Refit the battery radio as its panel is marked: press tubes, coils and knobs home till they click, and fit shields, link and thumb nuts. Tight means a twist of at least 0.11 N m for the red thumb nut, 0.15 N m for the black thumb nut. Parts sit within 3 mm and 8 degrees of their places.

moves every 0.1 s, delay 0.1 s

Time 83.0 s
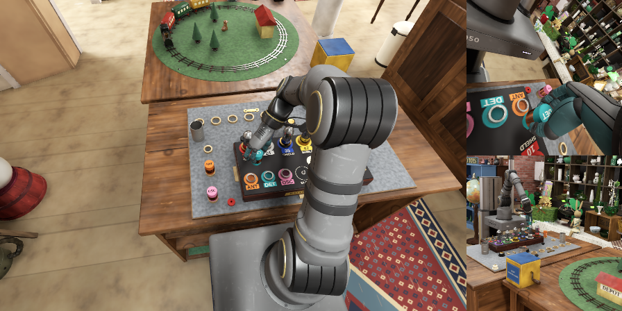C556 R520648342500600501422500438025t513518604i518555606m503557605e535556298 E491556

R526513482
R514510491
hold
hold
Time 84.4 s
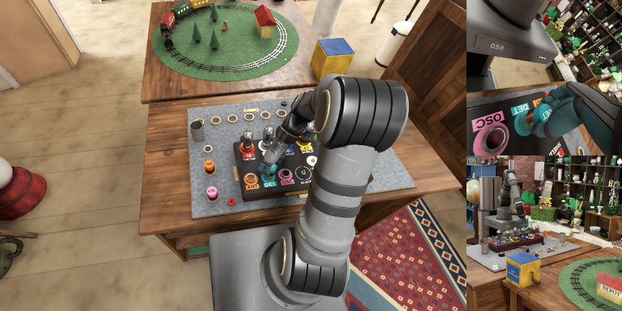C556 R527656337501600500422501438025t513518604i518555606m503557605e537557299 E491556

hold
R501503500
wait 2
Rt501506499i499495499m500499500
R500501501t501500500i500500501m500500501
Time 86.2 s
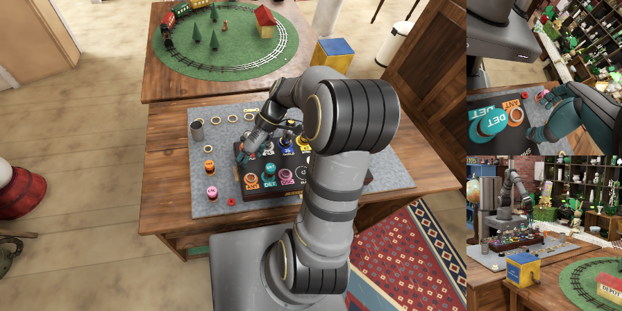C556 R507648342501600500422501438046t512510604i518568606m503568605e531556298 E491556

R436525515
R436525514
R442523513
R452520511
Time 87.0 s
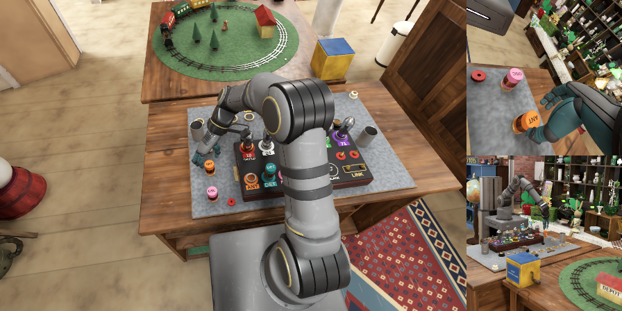C556 R478659348501600500422500438046t512510604i517568606m503568605e522566310 E491556

R501501500500500501500
R501501500
hold
hold
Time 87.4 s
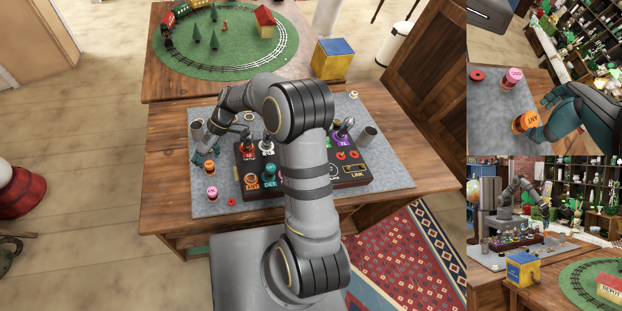C556 R478659348500600500422500438046t512510604i517568606m503568605e522566310 E491556

hold
hold
hold
R501501501
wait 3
R501511500
R501521500
R501527500e495510508
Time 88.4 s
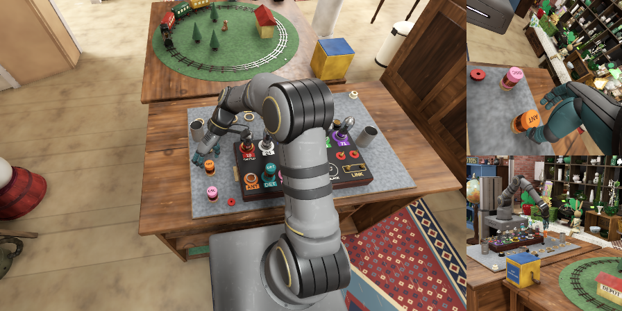C556 R478661348500600500422500438046t512510604i517568606m503568605e522567311 E491556

R500526500t500503500i500497500m500498500
R500521500t500505500i500495500m500495500
R501515500t500505500
Rt500505500i500494500m500495500
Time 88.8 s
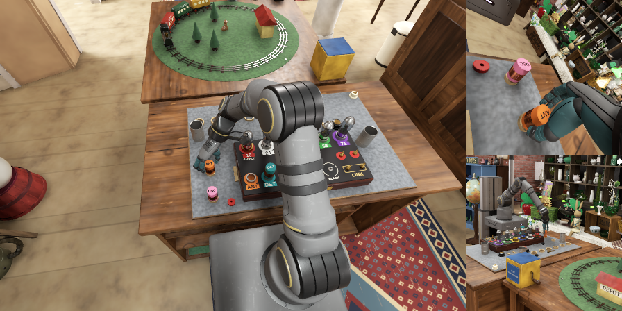C556 R478668348500600500422500438038t513514604i517564606m503565605e520570314 E491556

R501504500t500504500i500494500m500496500
Rt500504500i500494500m500496500
Rt500504500i500494500m500496500
Rt500504500i500494500m500496500
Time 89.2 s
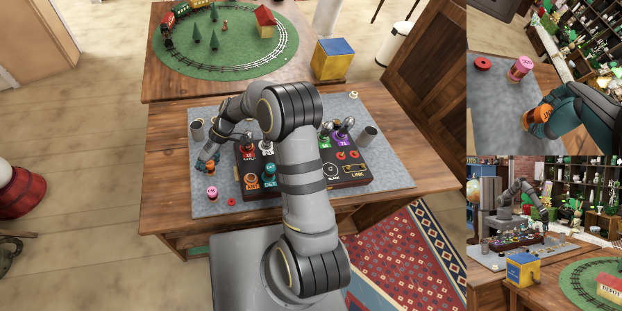C556 R478669348500600500422500438028t513518605i517558606m503560605e520571314 E491556

Rt500499500i500499500m500496501
R502492500t500499500m500496500
R505477499t500504499i500495499m501500500
R513462496t501511498i500492498m500500499
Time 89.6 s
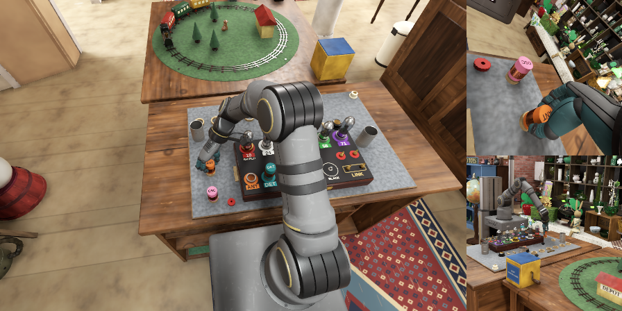C556 R479666348500600500422500438027t513517605i517557606m503557606e521569313 E491556

R525452491t501512498i500492498
R539455485m500498499
R551463480t501511498i500492498m500497499
R559476477t501512498i499491498
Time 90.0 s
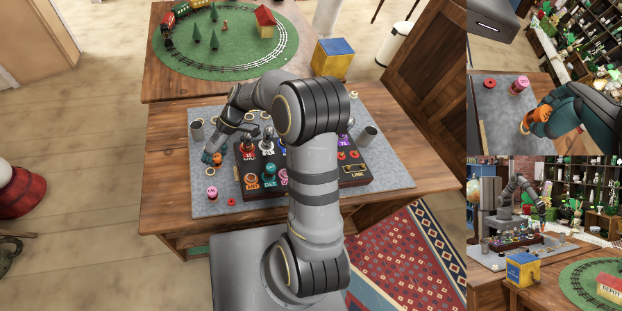C556 R489652344500600501422500438025t512519604i518556606m503558605e526559303 E491556

R563486476t502513497i499490497m500496499
R560497477499501499500
R550507481
R535512486
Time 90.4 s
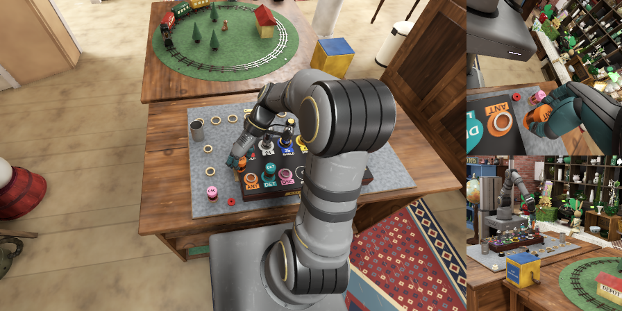C556 R508649337500600500421500439025t513519604i518555606m503557605e532554295 E491556

hold
hold
R502502500500499500500
hold
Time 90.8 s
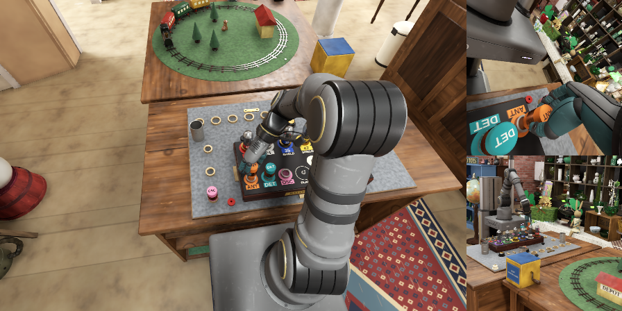C556 R513651335500600500421500439025t513519604i518555606m503557605e533554295 E491556

hold
R500504500501500499500
R500508499502500497500
R500512499
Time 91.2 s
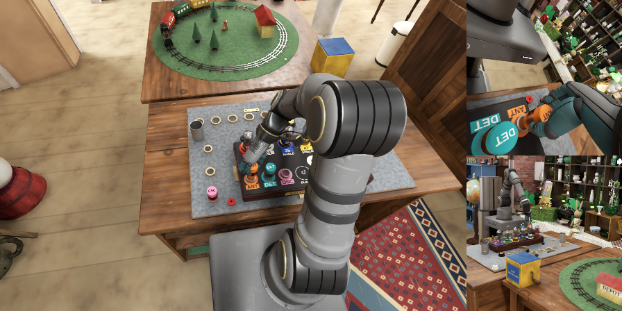C556 R512651335501600501421501438025t513519604i518555606m503557605e533554295 E491556

R500514499
R500514500
R500513500
R500509501
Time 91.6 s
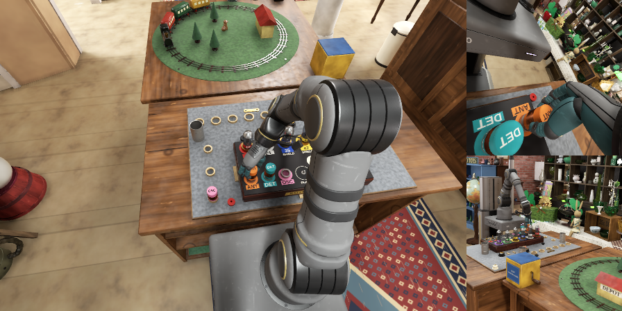C556 R512656335503600502422503438025t513519604i518555606m503557605e533555297 E491556

hold
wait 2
Rt500507499i500495499m500499500
R501501501t499500500i500499500m500500501
Rt500499500i500501500m500501500
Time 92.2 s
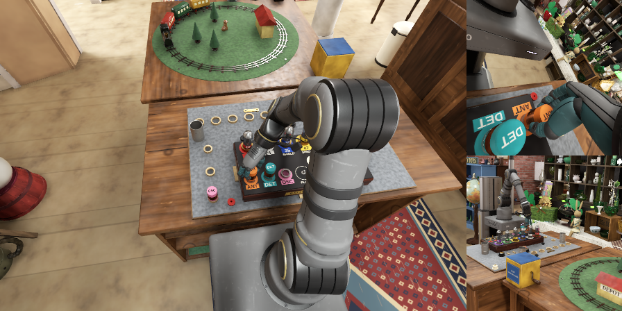C556 R512656335503600502422503438026t513518605i518556606m503557605e533555297 E491556

R501500501t500499500i500502500m500502500
Rt500498500i500502500m500503500
R500497500t500497500i500503500m500503500
R499483499500499500500t500492500i500511500m500508500
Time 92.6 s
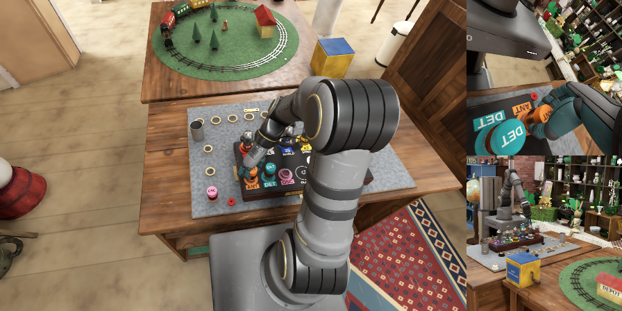C556 R513656335503600502422503438031t512516605i518558606m503560605e533555297 E491556

R495469498500497501500t500494500m500508500
R482466494500493501500
R467475488499490501500
R455496484499489501500
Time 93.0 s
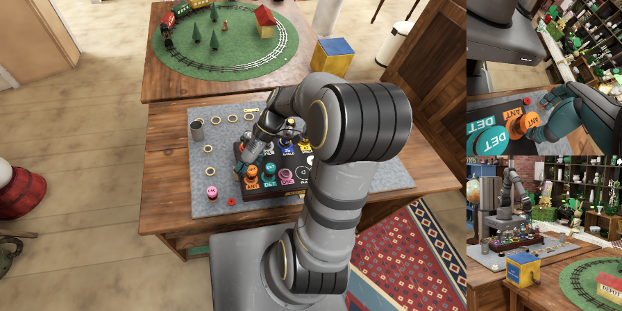C556 R508646333502600502425503433045t512510605i518568606m503568605e531552291 E491556

R450514482498489501500
R449528482499489501500
R450533482499489501500
R456531484499490501500
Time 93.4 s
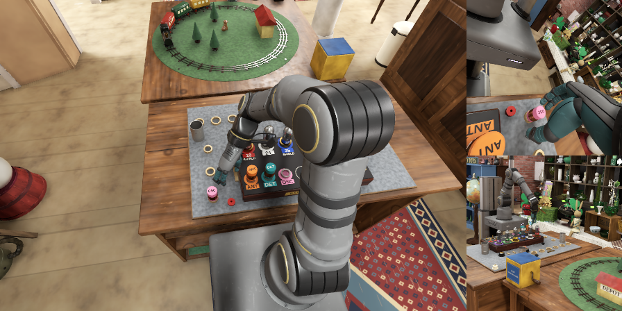C556 R491652327501600501434502425046t512510605i518568606m503568605e527554295 E491556

R465526487499492502500e483510516
R478517492
R489509496500497501500
hold
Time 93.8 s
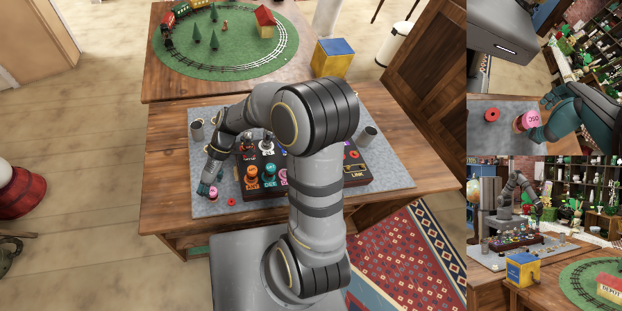C556 R482659324500600500440500420046t512510605i518568606m503568605e523557299 E491556

hold
hold
R501511501
R501520501
R501527501
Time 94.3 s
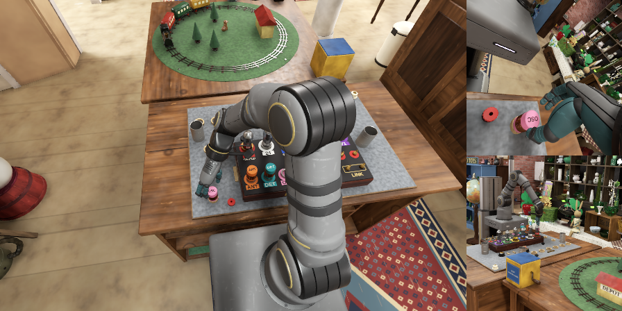C556 R482660324500600500441500420046t512510605i518568606m503568605e522558301 E491556

R500526501t500504500i500497500m501497500
R500521500t500506500i500495500m501495500
R500514500m500495500
R501508500t500505500i500494500m500495500
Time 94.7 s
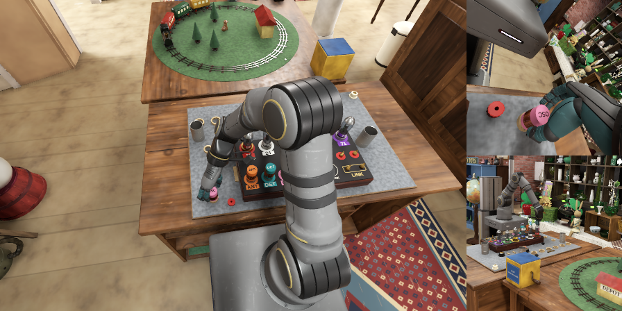C556 R482668324500600500441500420039t512513605i518565606m504565605e521562305 E491556

Rt500504500i500493500m500495500
Rt500504500i500493500m500495500
Rt500504500i500493500m500495500
Rt500502500m500495500
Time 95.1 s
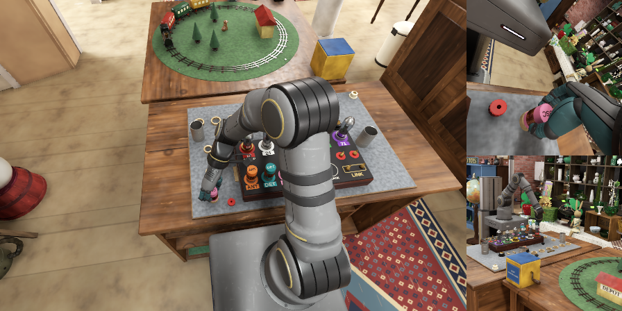C556 R482669324500600500441500420028t512517605i518558606m504559605e521562306 E491556

Ri500497499m500499499
R500494501t501507498i500495498m500499499
R498481501t501513498i500492498m500498499
R494466500t501514497i499491498m500497499
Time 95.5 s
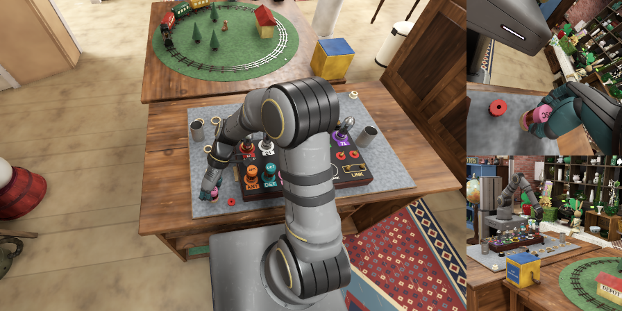C556 R482668324500600500441500420026t513518605i518556606m503557605e521561304 E491556

R489455500m500496499
R482450500t501513497i499490497m500495499
R475449501
R469452501
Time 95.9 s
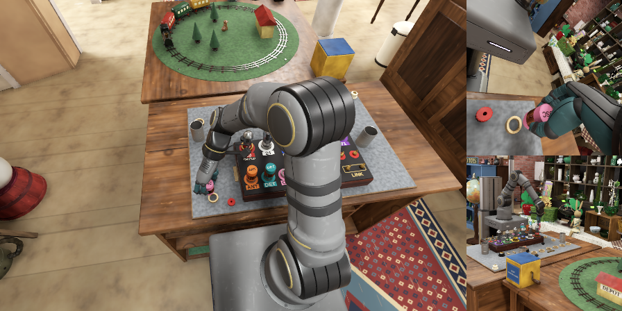C556 R478653324500600501441500420025t512519605i518556606m503557605e522556296 E491556

R463455501
R460460501
R459466501
R467475501
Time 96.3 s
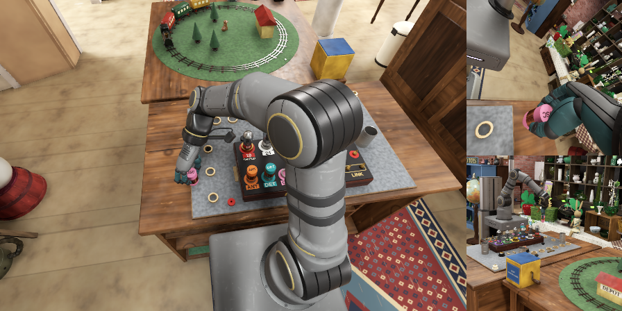C556 R466639324500600500441501420025t512519605i518556606m503557605e520554293 E491556

R480486501
hold
hold
hold
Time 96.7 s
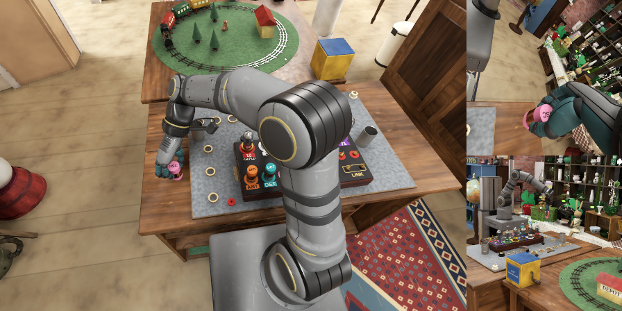C556 R459633324500600500441500420025t512519605i518556606m503557605e519555294 E491556

hold
B500495500
B500486500
B500475500
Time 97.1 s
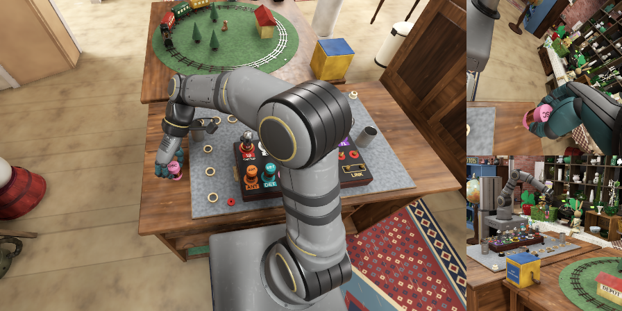C556 R459633324500600500441500420025t512519605i518556606m503557605e520555294 E491556

B500465500
R501501500 B500456501
B500448501
B500441500
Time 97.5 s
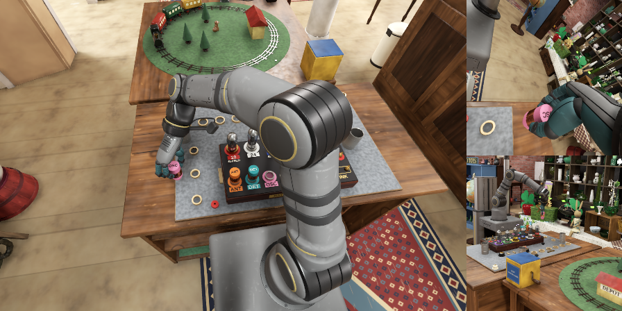C556 R459633324500600500441500420025t512519605i518556606m503557605e519555294 E491556

B500435500
B500432501
B500429501
B500429501
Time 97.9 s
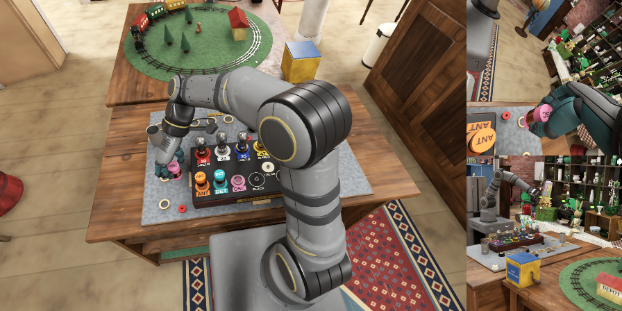C556 R459633324500600500441500420025t512519605i518556606m503557605e519555294 E491556

B500429500
B500432500
B500436501
B500441501
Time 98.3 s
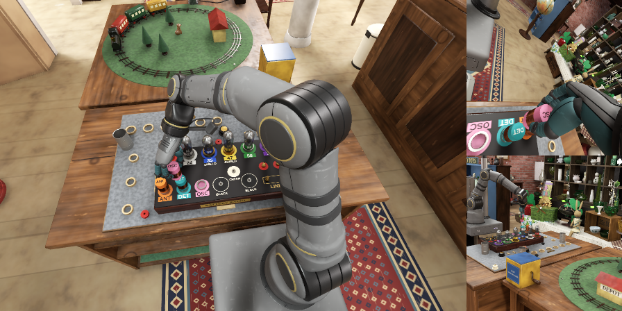C556 R458633324500600500441500420025t512519605i518556606m503557605e518555294 E491556

B500448500
B500456500
B500465501
B500475501
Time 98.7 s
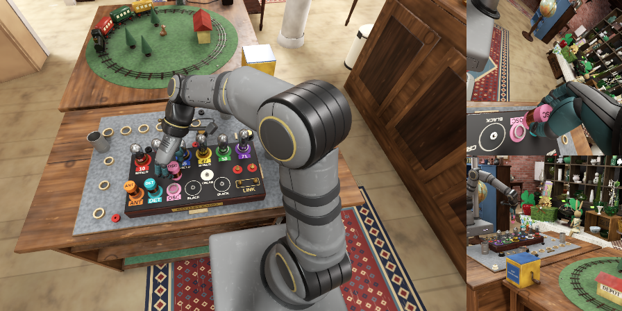C556 R458633324500600500441500420025t512519605i518556606m503557605e518555294 E491556

B500486500
hold
hold
hold
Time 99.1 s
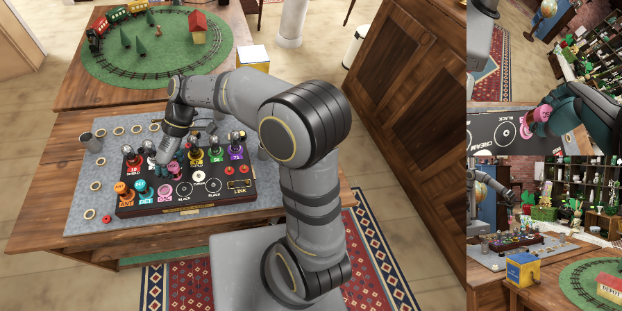C556 R459634324500600500441500420025t512519605i518556606m503557605e519555294 E491556

hold
hold
R492512501
R482524501
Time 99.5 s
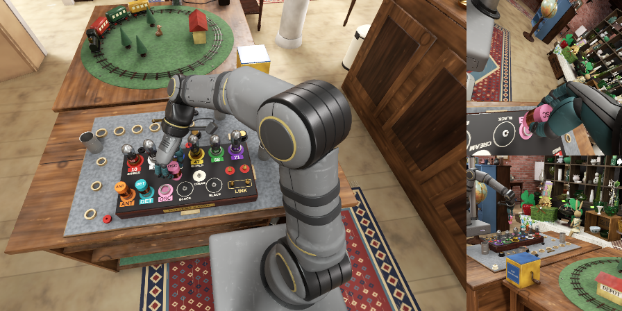C556 R458634324500600500441500420025t512519605i518556606m503557605e518555294 E491556

R472536502
R469541502
R471538502
R476532501500501501500
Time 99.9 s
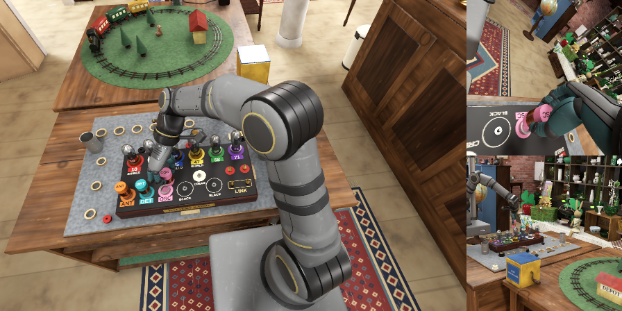C556 R449646325500600500441500420025t512519605i518556606m503557605e512562302 E491556

R485520501
R493511500
hold
R500501500
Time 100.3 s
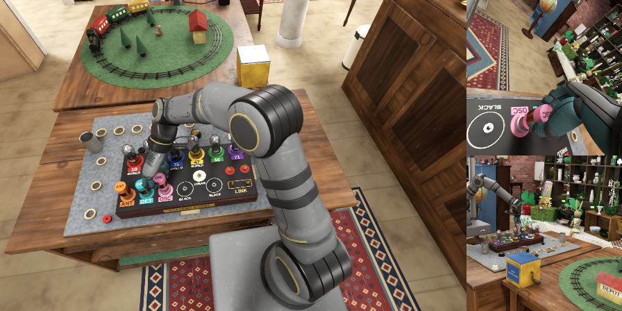C556 R445651325500600500440500420025t512519605i518556606m503557605e509565304 E491556

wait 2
R501503500502500500500
R501507499503500500500
R501511499
R501513500
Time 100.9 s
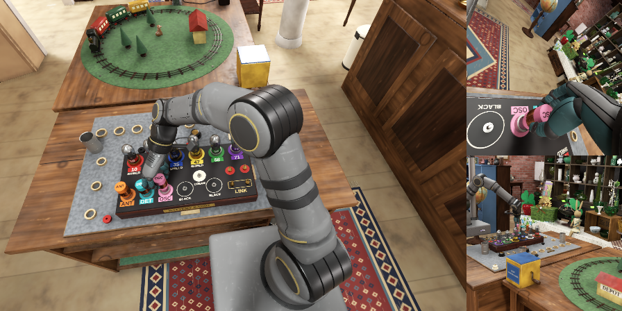C556 R445652325500600502440501420025t512519605i518556606m503557605e509565304 E491556

R501514500
R501513500
R501509500
hold
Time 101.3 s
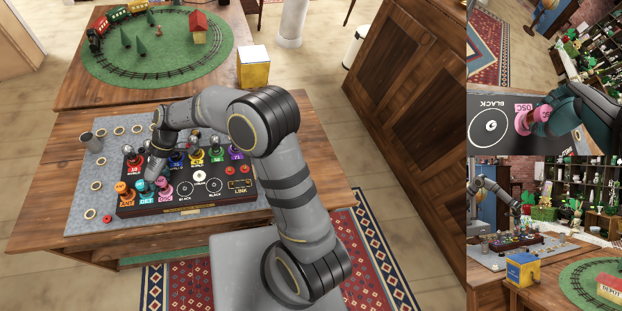C556 R445656325500600502440502420025t512519605i518556606m503557605e509566305 E491556

hold
Rt500510498i500493498m501497499
R500501501t500503500i500498500m500499500
R500500501t500499500i500501500m500501500
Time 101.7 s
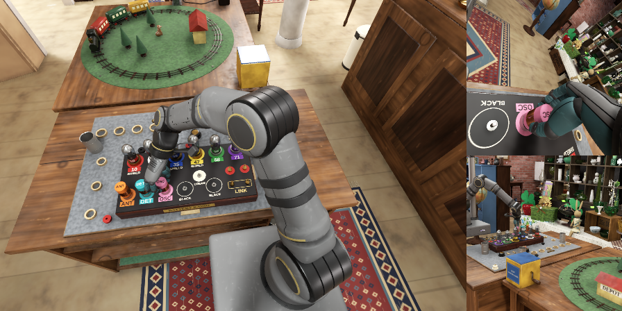C556 R445656325500600502440502420026t512518605i518556606m503557605e508567306 E491556

Rt500499500i500501500m500501500
R501499500t500498500i500502500m500502500
R501496500t500501500i500499500m500499500
R502481501500502500500t500498500i500502500m500503500
R504463504500505500500t500493500i500510500m500509500
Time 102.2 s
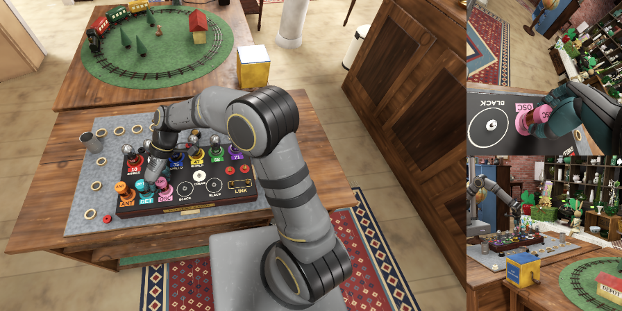C556 R445655325500600502440502420029t512516605i518558606m503558606e509566305 E491556

R510449510500509500500t500490500i500513500m500512500
R518445518500511500500t501493499
R528452529499513500500
R536461538499513500500
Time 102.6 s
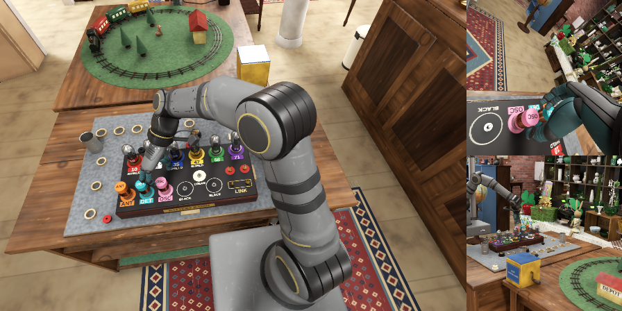C556 R448640328500600503432502426049t513508604i518570606m503570606e515559299 E491556

R542474545499514500500
R546485548499514500500
R548495550499513500500t500500501
R549501550500513500500
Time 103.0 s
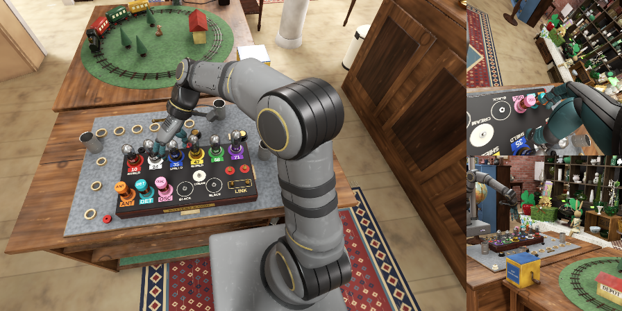C556 R461631342500600502422501438050t513508604i518570606m503571606e521558300 E491556

R549505551500513500500
R549506551500514500500
R549507551500514500500
R548507551500514500500e509517522
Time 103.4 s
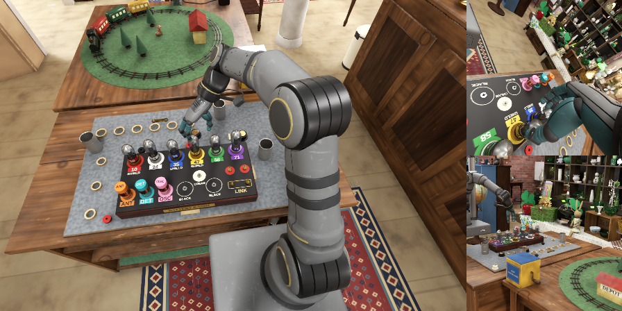C556 R477632359500600501413501450050t513508605i518570606m503571606e525562306 E491556

R548509550500513500500
R547512550500513500500
R547518548500513500500
R545525546500514500500
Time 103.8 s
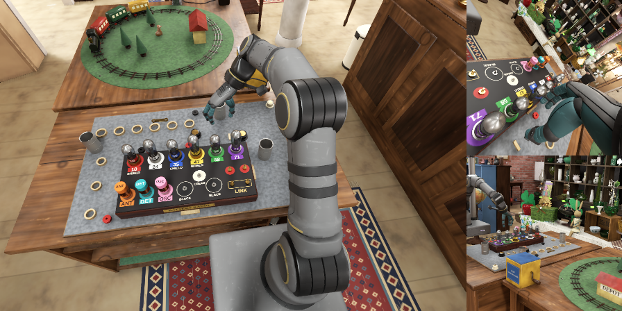C556 R492634375500600501407500464050t513508605i518570606m503571606e529569315 E491556

R539536541500514500500
R532546534500513500500
R523557524500512500500
R514563514500510500500
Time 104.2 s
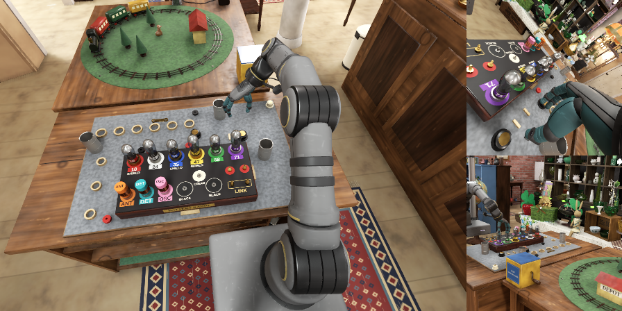C556 R505646388500600500402500479050t513508605i518570606m503571606e533581323 E491556

R506560506
R502550502
R501533500
hold
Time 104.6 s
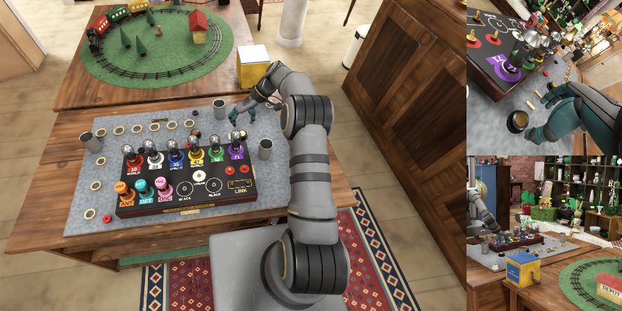C556 R507664391500600499401500485050t513508605i518570606m503571606e534588326 E491556

hold
hold
hold
hold
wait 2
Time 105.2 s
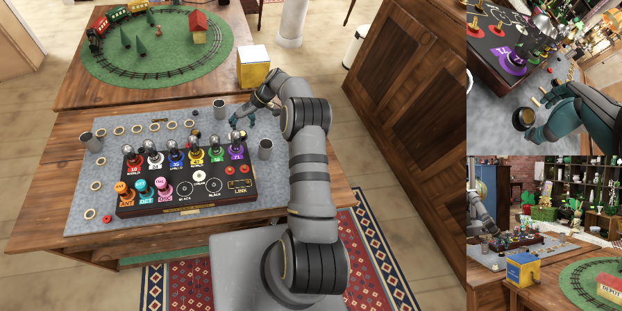C556 R507666391500600500401500485050t513508605i518570606m503571606e534589327 E491556

R499500500
hold
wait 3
R501505496500501500500
R501510493
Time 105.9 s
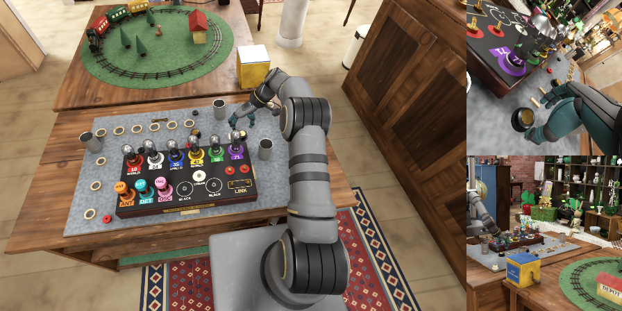C556 R507666391500600500401500485050t513508605i518570606m503571606e534589327 E491556

R501517492
R501522495t500501500i499499500m500497500
R501523498t500504500i499497500m500495500
R500520500m500494500
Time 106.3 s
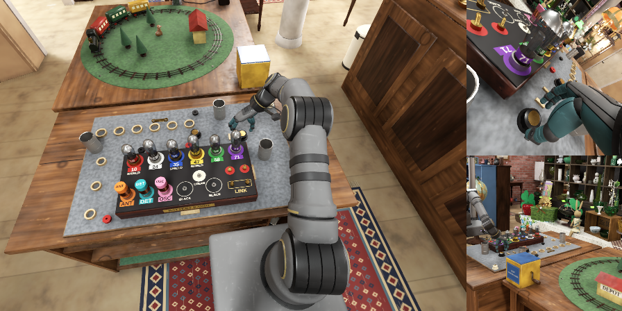C556 R507671389500600500401500486049t513508605i518570606m503569606e534590327 E491556

R500513500t500504500i500496500m500494500
Rt500504499i500495499m500494499
Rt500504500i500494500m500494500
Rt500504500i500494500m500494500
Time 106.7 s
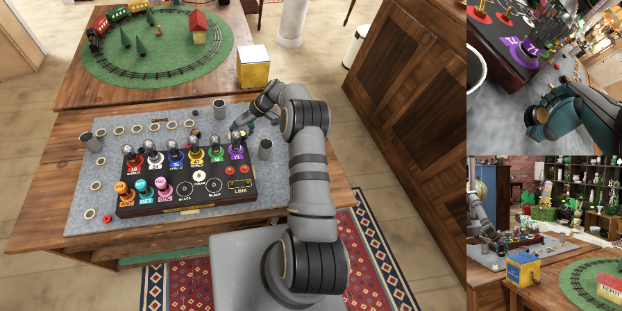C556 R507675389500600500401500486037t513513604i517565605m503562605e535591328 E491556

Rt500504500i500495500m500495500
Rt499499500i500493500m500500499
R500492500i500494500
R500476500t500504499i500498499m500497499
